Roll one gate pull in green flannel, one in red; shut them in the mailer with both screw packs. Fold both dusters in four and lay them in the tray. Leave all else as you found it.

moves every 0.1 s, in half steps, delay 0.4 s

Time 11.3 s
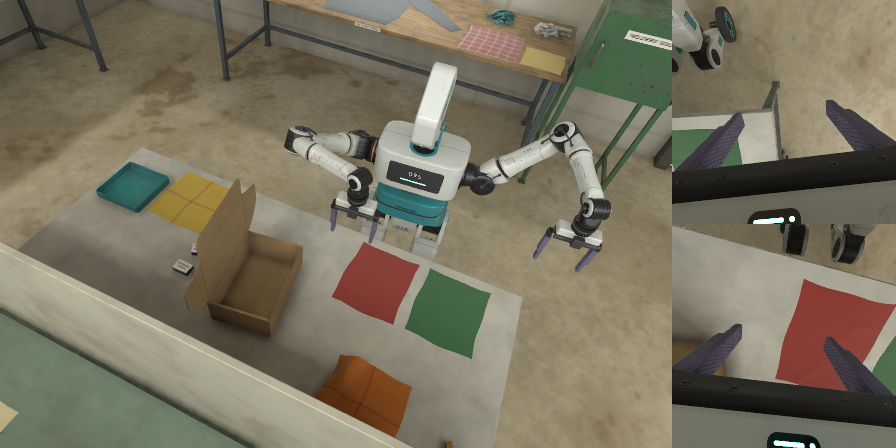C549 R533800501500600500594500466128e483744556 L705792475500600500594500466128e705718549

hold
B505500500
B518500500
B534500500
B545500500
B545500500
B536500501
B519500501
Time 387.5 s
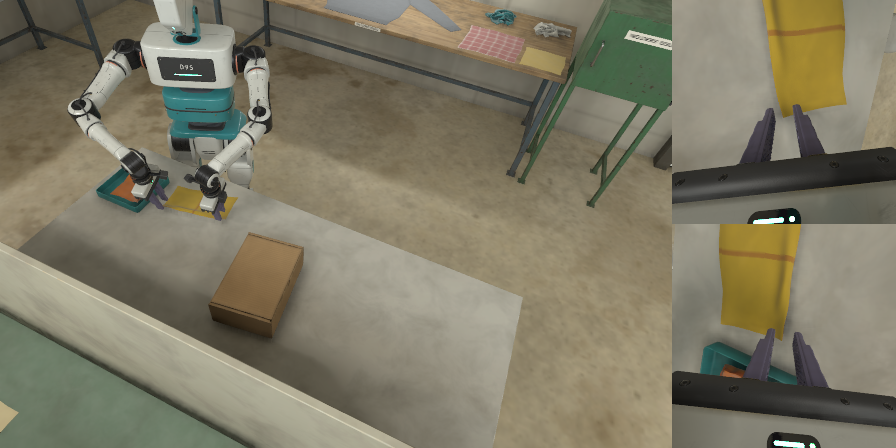C549 R352824549510597521476522406028e290749585 L410824540501598522524478595029e451746587

R496480498486530511500 L510480563485532504500
R498484497487530510500 L507484555485532504500
R500492497490532507500 L498490544490532503500
R502496496492534506500 L493496538494534502500
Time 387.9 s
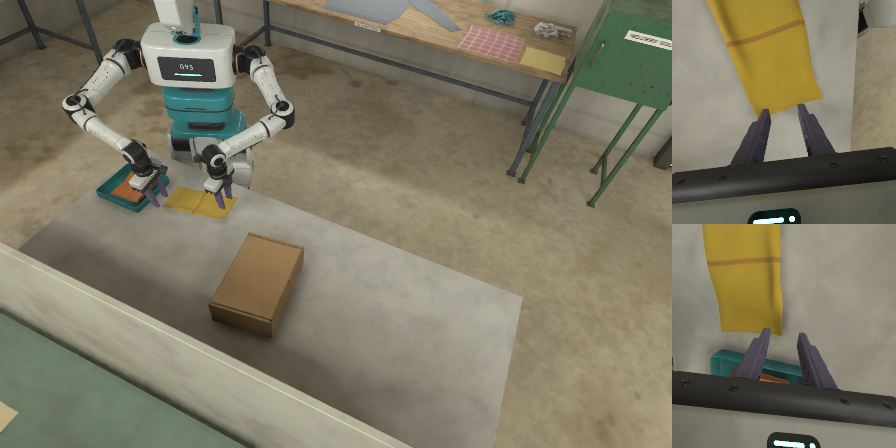C549 R352819548506599511459513410042e287746585 L413819552501599512540489591043e466744593

R511500494498536504500 L487500535498536501500
R521500492500536503500 L481502534501538502500
R530500490500536500500 L475502534501538502500
R536500488500538500500 L471500535500538500500
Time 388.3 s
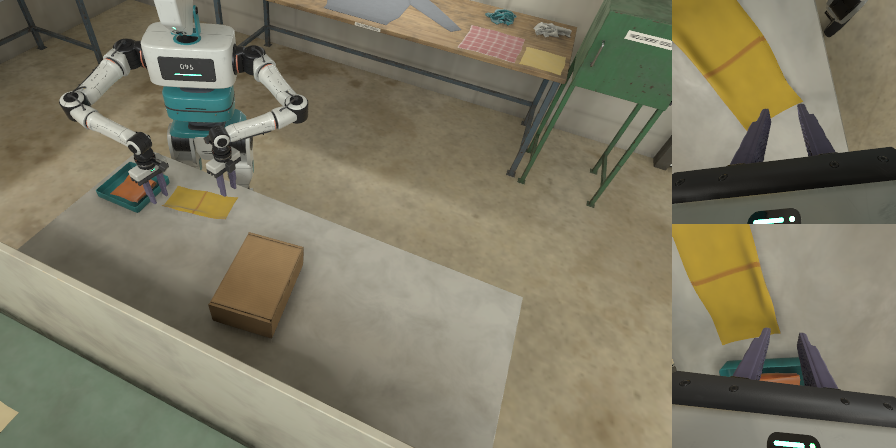C549 R352817548501600501438501421042e286744585 L414816563501600501561499579043e478742600

R540500487500538500500 L470500533500538500500
R544500485500538500500 L467500530502538499500
R544500485499538498500 L465500527502538499500e477492483
R542500486499538498500 L464498522500538500500
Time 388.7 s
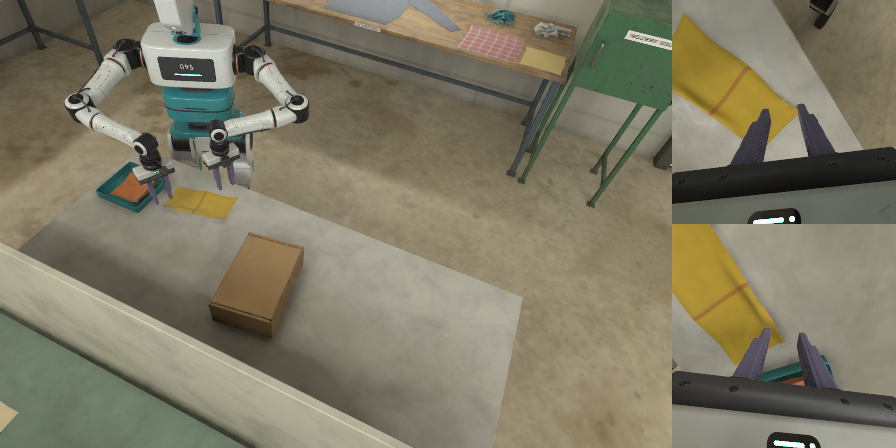C549 R358817546500600500417500445042e293744583 L409817572500600500583500556043e478742600

R539500485500536500500 L468500517500536500500
R538502491501536502500 L468502511498536501500
R538504501503538500500 L464504499498538501500
R541506511503538500500 L462506489496538501500
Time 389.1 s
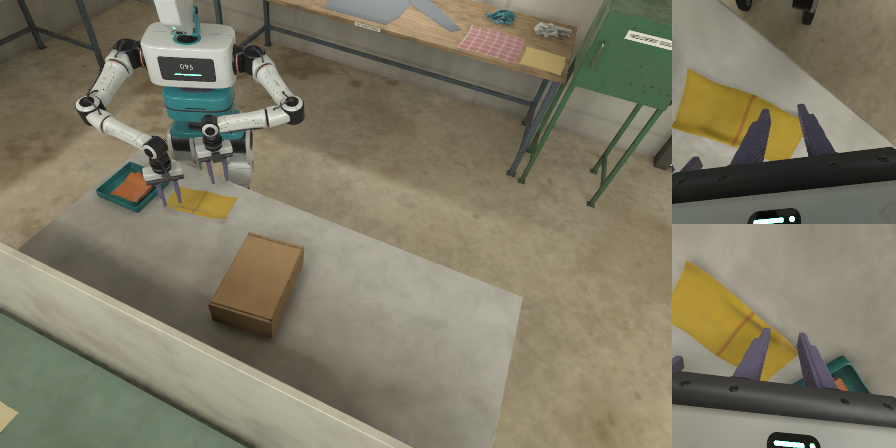C549 R367816542500600501404500471042e303745581 L401816578500600500596500529043e474741596

R542510519503536500500 L461508482494538499500
R538514521503536500500 L467514480496536501500
R526520518502530499500 L477520483496528501500
R514526515502520499500 L486528485497520500500
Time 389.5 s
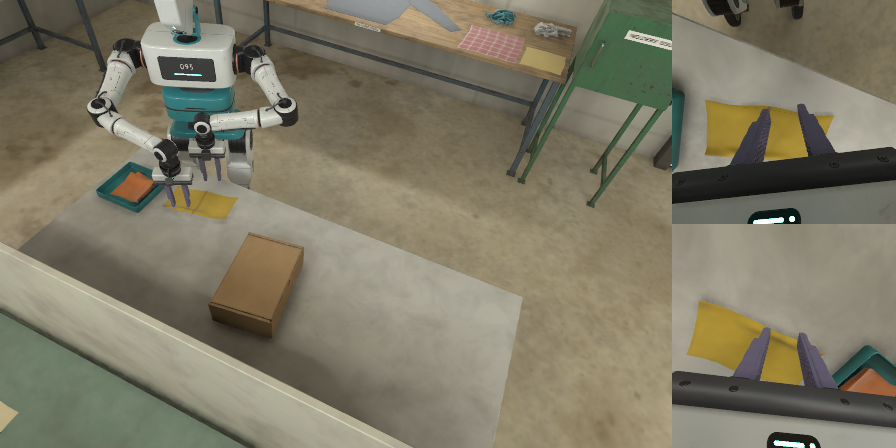C549 R374817542500600503400500496042e310745581 L395817578500600499600500505043e469742594

R504532509502510499500 L493532490500510500500
R501532504 L498532497
R501520502 L502520499
L500506500498500501500
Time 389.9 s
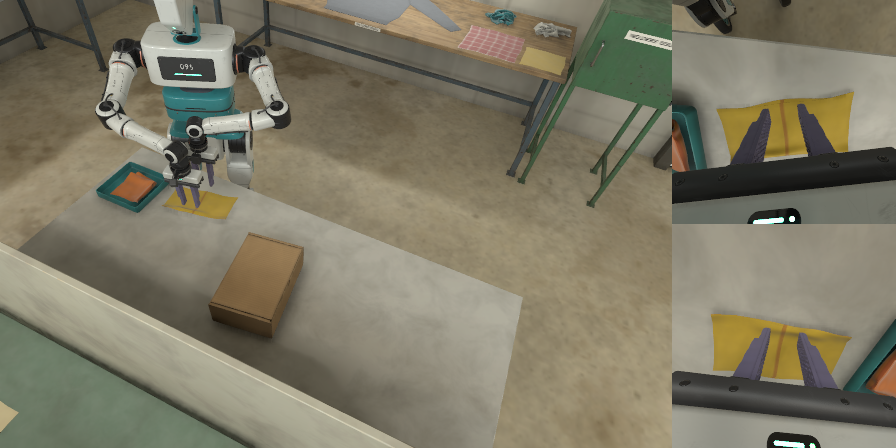C549 R381821546501600504402500520042e316747581 L388821575499600496598500481043e463743591

L500500500
R500500500
hold
R500502500 L500502500
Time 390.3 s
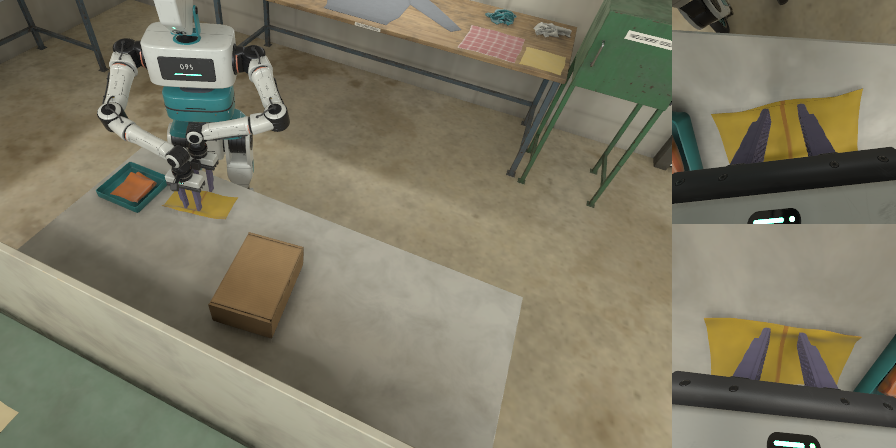C549 R382826547501600505403500522042e317751582 L388826574499600496597500478043e461746591

R498506501 L500506500
R498510501 L500508500
R500512503498500501500 L497510500
R501512502 L497514500
R501514502 L500516500
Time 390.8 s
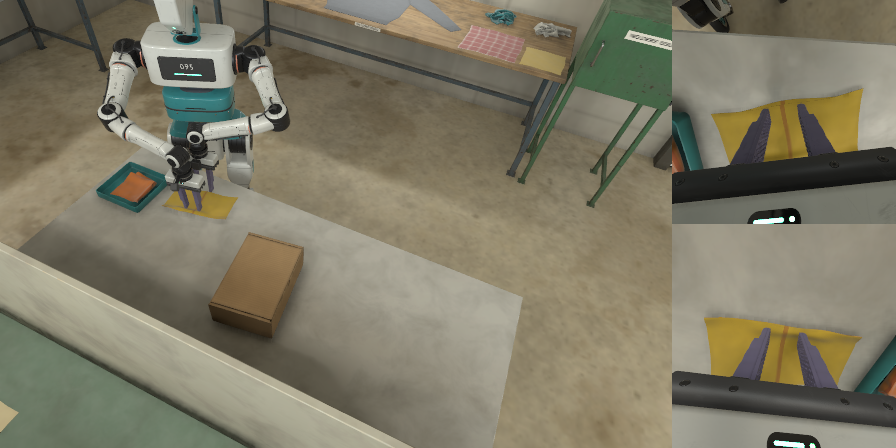C549 R382827547501600505403500522042e317751582 L388827574499600495598500478043e461746591

R500514500 L500514500
R500514500 L500514500
R500514500 L500514500
R500514500 L500512500
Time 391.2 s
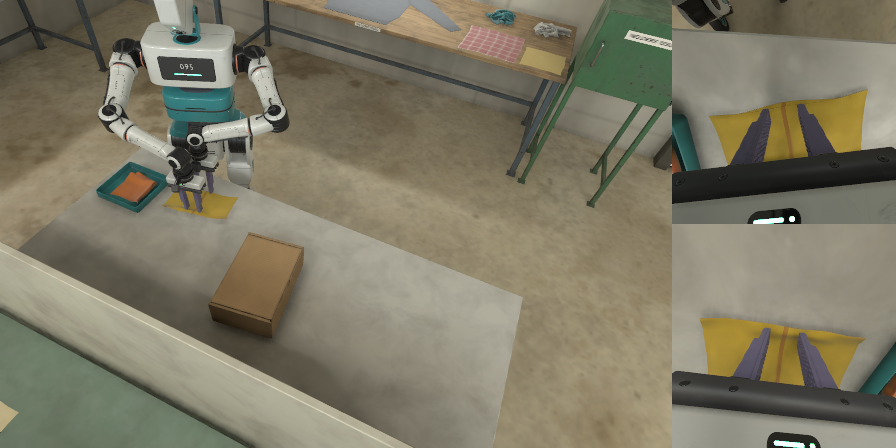C549 R382829548501600504403500522042e317752583 L388829574499600495598500478043e461747591

R500510500 L500510500
R500506500 L500506500502500499497
L500506500502500499509
L500506500500500500490
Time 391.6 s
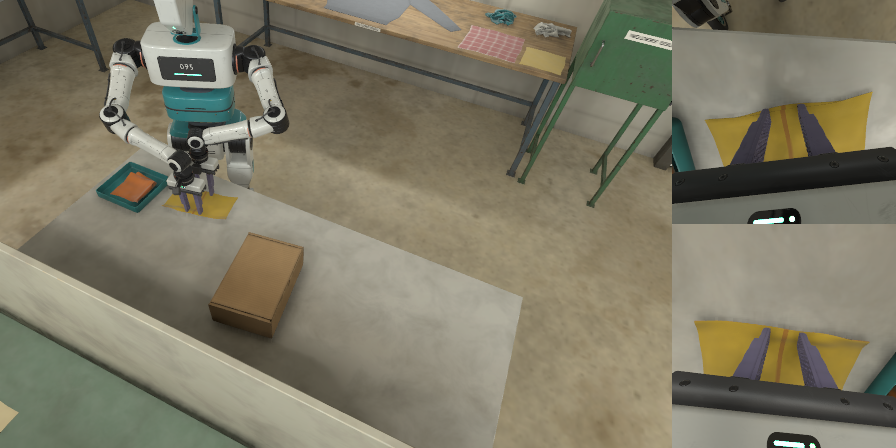C549 R382832548501600504403500522042e318754583 L388832574499600495598500478043e460749591

hold
L501506502500500500505
L503506500502500499507
hold
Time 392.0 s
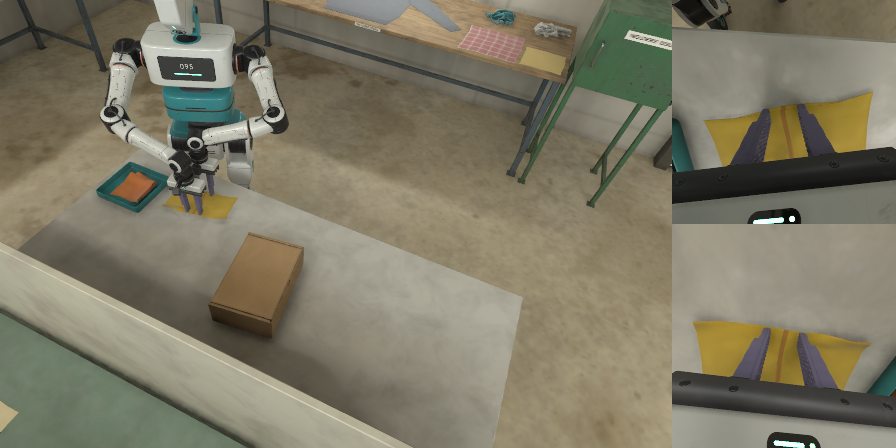C549 R382833548501600504403500522042e318754583 L387832574499600496597500478040e460749591

hold
hold
hold
hold
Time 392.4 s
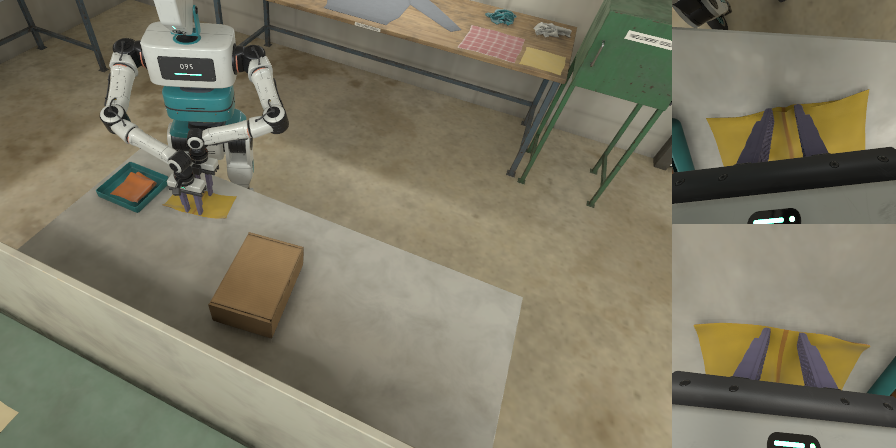C549 R382833548501600504403500522042e318754583 L387832574499600496597500478033e460749591

R500506500500500500492 L500506500500500500492
hold
L501506502500500500492
hold
L503508500502500499492
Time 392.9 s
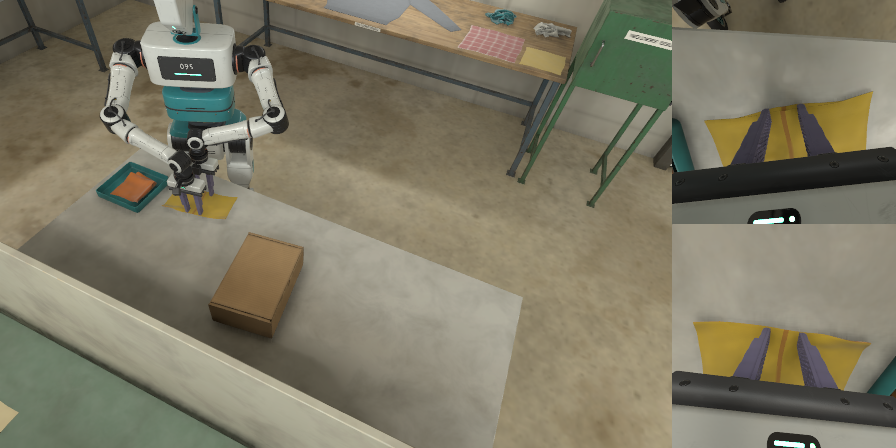C549 R382833548501600504403500522042e318754583 L387832574499600496597500477034e460749591

R498506501502500499492
L503506500500498500492
R500506500501500502492
L503508500502500499495
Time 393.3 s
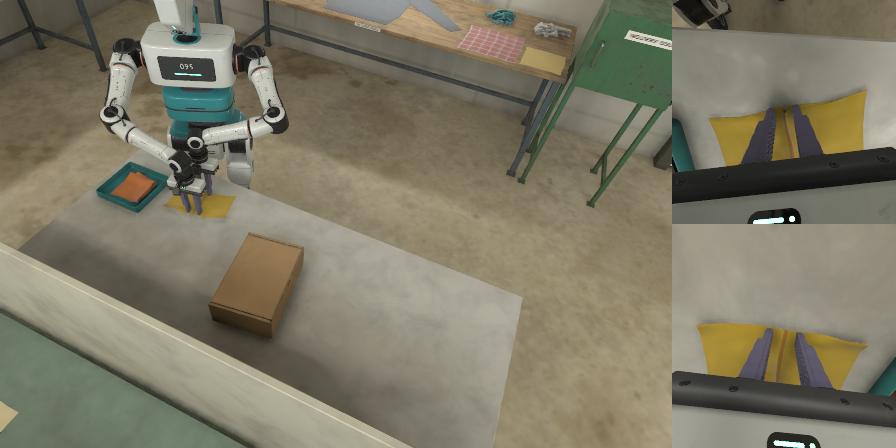C549 R382833548501600504402500522035e318754583 L387832574499600495597500477019e460749591

R500506500500500500492
L500506500500500500497
R500506500500500500495
hold
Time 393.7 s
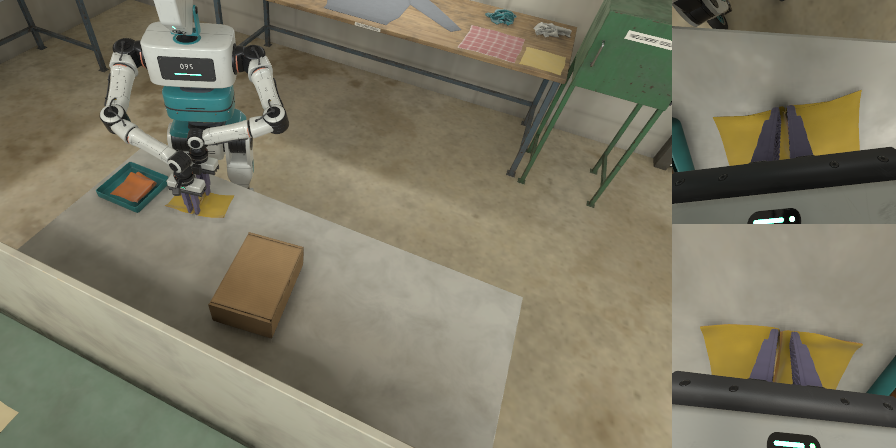C549 R382833548501600504402500522019e318754583 L388832574499600495598500478005e460749591

R498506501502500499497
hold
hold
hold
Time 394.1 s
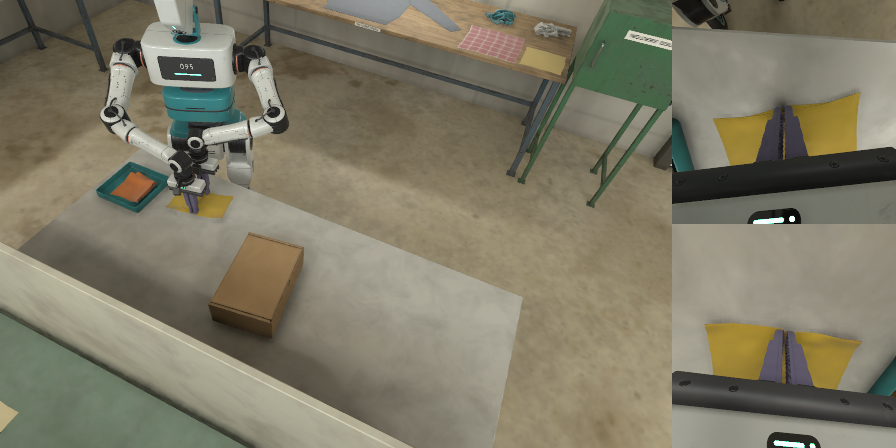C549 R382833548501600504402500522006e318754583 L388832574499600495598500478004e460749591

hold
R498500501 L500502500
R498494501 L500494500
R499482498 L500484500
R500472500 L500474500
R500468500 L500468500
